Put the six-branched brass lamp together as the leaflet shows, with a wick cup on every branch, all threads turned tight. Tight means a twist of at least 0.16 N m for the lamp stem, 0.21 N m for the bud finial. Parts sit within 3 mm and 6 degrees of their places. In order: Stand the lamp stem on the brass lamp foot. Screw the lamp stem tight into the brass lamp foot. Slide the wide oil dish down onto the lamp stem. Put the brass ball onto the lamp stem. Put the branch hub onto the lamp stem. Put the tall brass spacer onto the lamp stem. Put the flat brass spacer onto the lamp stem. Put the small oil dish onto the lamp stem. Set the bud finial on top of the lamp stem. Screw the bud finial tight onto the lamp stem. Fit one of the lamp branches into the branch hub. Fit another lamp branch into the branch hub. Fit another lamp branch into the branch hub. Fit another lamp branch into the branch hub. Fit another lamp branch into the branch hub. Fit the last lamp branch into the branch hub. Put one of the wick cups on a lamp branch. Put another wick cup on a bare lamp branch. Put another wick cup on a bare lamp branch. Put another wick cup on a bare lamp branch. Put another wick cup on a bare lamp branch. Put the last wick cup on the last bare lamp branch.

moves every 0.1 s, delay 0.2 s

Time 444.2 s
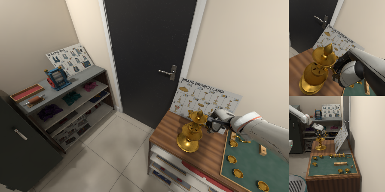C541 R593648350490599510538495592003t521553676i533578677m509577678r485561579l469559572e553531234

R500502501
R500502501
R500502500
R500501499
R499501498
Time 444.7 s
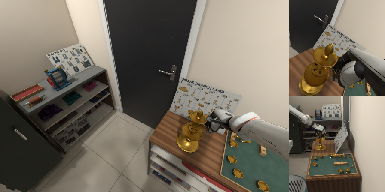C541 R593650351489599510538495592003t521553676i533578677m509577678r485561579l469559572e553531235

R499501497
R500502498
R501502500
hold
hold
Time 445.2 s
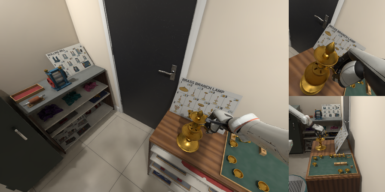C541 R593651350489599510538495592003t521553676i533578677m509577678r485561579l469559572e554531235

hold
R500501499
R500503499
R500504499
R501503499t500511496i499495498m500493497
